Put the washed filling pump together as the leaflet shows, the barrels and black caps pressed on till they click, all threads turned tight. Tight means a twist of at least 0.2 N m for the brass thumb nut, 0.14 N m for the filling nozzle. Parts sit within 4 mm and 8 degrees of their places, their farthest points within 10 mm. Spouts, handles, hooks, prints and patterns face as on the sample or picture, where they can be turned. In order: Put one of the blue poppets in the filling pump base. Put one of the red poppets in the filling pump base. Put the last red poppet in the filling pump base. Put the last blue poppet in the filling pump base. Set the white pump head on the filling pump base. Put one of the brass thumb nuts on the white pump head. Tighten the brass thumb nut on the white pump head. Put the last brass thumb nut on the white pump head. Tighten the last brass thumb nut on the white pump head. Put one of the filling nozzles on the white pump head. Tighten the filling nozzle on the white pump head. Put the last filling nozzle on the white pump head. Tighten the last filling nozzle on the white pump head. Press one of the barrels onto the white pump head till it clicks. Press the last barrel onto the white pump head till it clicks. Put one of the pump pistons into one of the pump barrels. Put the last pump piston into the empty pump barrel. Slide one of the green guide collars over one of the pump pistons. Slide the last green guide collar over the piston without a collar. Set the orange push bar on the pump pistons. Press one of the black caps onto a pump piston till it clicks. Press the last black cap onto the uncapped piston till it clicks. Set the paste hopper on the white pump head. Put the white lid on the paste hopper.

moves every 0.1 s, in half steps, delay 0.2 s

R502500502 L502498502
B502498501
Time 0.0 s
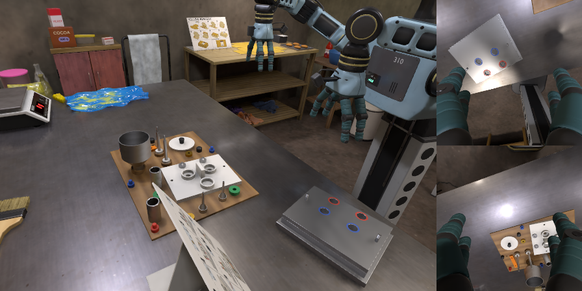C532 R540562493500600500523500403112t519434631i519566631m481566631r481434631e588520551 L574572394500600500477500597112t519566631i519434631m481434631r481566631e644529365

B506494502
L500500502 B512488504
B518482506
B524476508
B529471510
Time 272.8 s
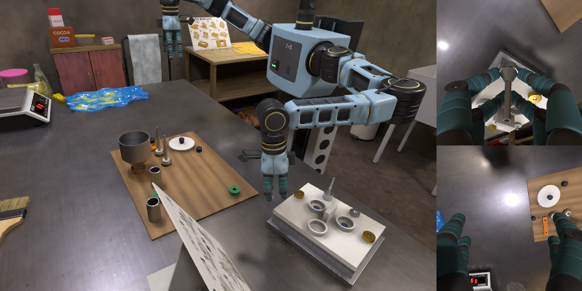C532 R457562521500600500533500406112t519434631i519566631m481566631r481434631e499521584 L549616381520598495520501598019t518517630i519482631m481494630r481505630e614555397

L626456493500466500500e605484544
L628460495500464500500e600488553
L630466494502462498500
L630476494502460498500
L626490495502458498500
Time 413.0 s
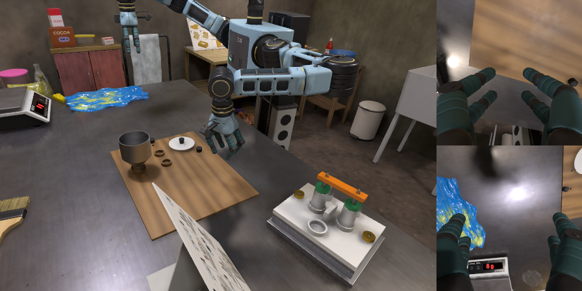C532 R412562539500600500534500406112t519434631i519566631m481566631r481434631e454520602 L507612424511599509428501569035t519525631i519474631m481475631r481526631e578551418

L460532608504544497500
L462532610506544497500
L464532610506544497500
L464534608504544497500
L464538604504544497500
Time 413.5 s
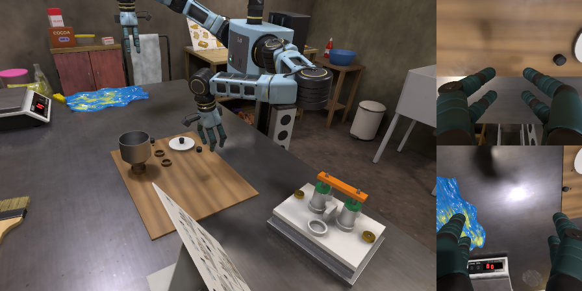C532 R412562539500600500534500406112t519434631i519566631m481566631r481434631e454520602 L497620450517598507459501591035t519525631i519474631m481475631r481526631e559559414

L467540595502542498500e397542514
L474542574502538498500
L485540551502530500500
L493528525502518500500
hold
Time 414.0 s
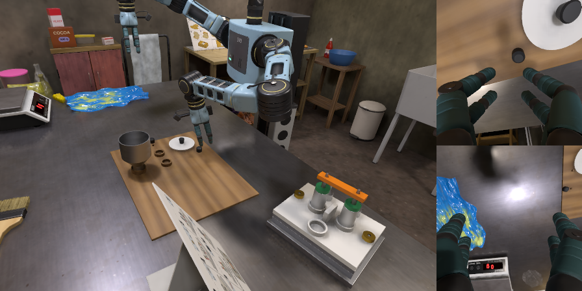C532 R412562539500600500534500406112t519434631i519566631m481566631r481434631e454520602 L491629467521598502487500599035t519525631i519474631m481475631r481526631e539568417

L500502502
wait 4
L502500500
hold
hold
L502514500
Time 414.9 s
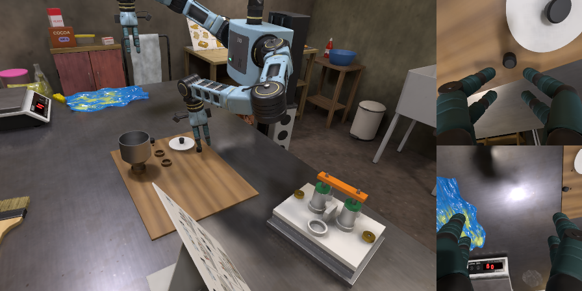C532 R412562539500600500534500406112t519434631i519566631m481566631r481434631e454520602 L491630468521598502489500599035t519525631i519474631m481475631r481526631e538569417

L502528502
L502540502
L502540502
L502526502
L502512502
hold
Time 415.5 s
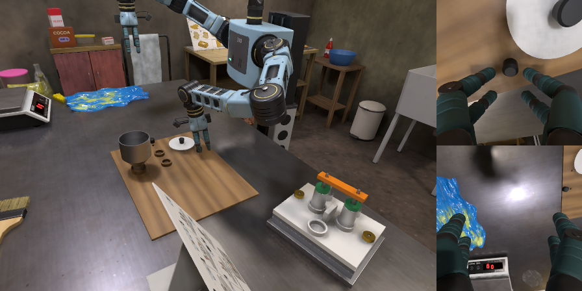C532 R412562539500600500534500406112t519434631i519566631m481566631r481434631e454520602 L491638467521598503489500599035t519525631i519474631m481475631r481526631e538571418

Lt500495500i500505500m500504500r500495500
hold
Li500505500r500495500
Lt500495500i500505500m500504500r500495500
Li500505500m500504500r500495500
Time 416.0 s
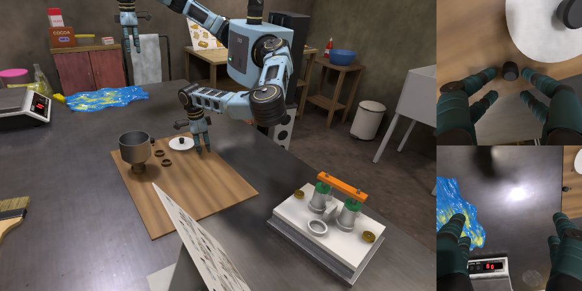C532 R412562539500600500534500406112t519434631i519566631m481566631r481434631e454520602 L491638468521598502489500599027t519521631i519478631m481477631r481522631e538571418

Lt500496500i500505500r500495500
Lt500501500i500500501m500504500r500495500
Lt500501500i500499500m500504501r500495500
Lr500495500
Lm500504500r500495500
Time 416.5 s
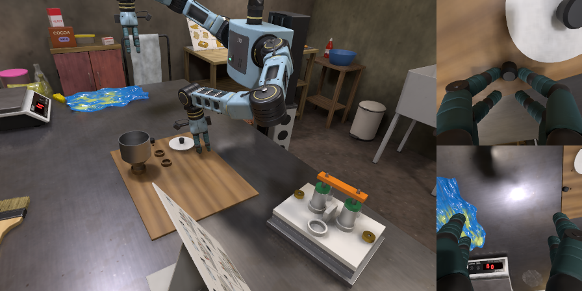C532 R412562539500600500534500406112t519434631i519566631m481566631r481434631e454520602 L491638468521598502489500599022t519519631i519481632m481483631r481514631e538571418

Lm500505500r500495500
Lm500506500r500495500
Lm500505500r500495500
Lm500505500r500495500
Lm500505500
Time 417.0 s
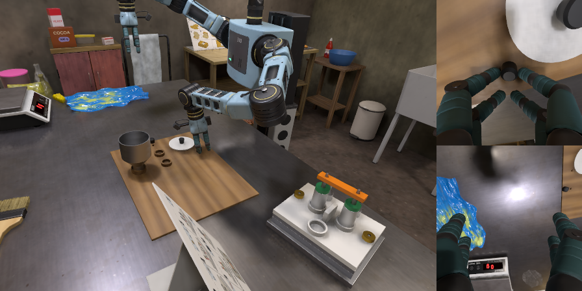C532 R412562539500600500534500406112t519434631i519566631m481566631r481434631e454520602 L491638468521598502489500599022t519519631i519481631m481489631r481508631e538571418

Lt500499499i500502499m500502499r500499499
Lt500486495i500521492m500519490r500482490
Lt500495500i500505500m500504500r500498500
Lt500493498i500512496m500513494r500487494
Lt500482491i500529484m500529480r500471480
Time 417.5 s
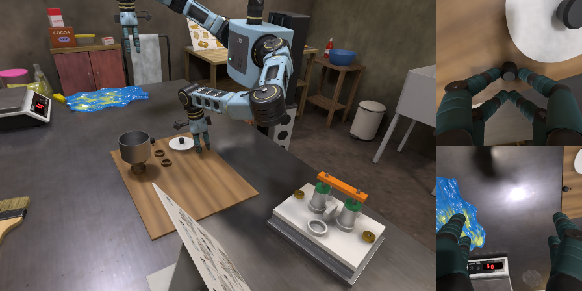C532 R412562539500600500534500406112t519434631i519566631m481566631r481434631e454520602 L491638468521598502489500599018t519517631i519483631m481493631r481505631e538571418

Lt500471482i500543468m500541463r500459463
Li500543468m500541463r500459462
Lt500472484i500543468
L502494502
L502486502
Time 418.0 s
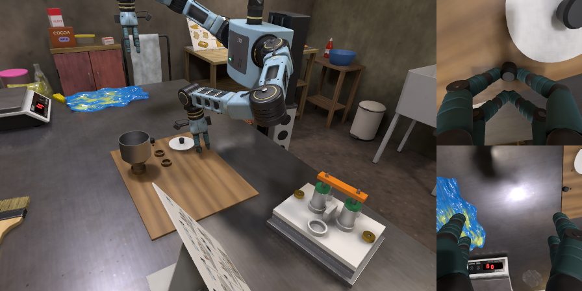C532 R412562539500600500534500406112t519434631i519566631m481566631r481434631e454520602 L491638468521598502489500599015t519515629i519484631m481495630r481504631e538571418

L500480502
L500476502
hold
L502490500
hold
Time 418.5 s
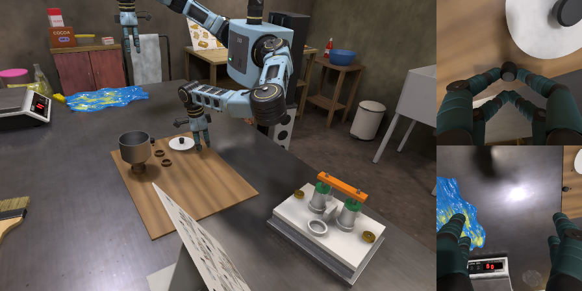C532 R412562539500600500534500406112t519434631i519566631m481566631r481434631e454520602 L491635468521598502489500599015t519515629i519484631m481495630r481504631e538570418

hold
hold
L511484492500492500500
L522470483500480500500
L542458464498468500500
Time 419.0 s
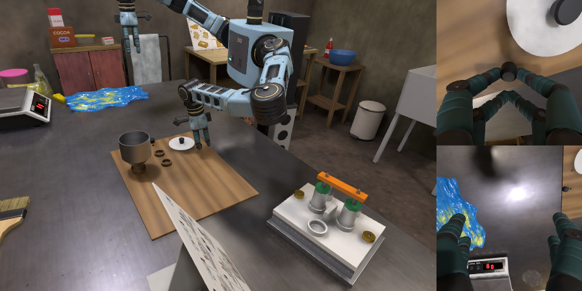C532 R412562539500600500534500406112t519434631i519566631m481566631r481434631e454520602 L491634467521598503488500599015t519515629i519484631m481495630r481504631e539570417

L558454450498460500500
L568454438498458498500
L572456434500456498500
L573458429500456498500
L575460429500454498500
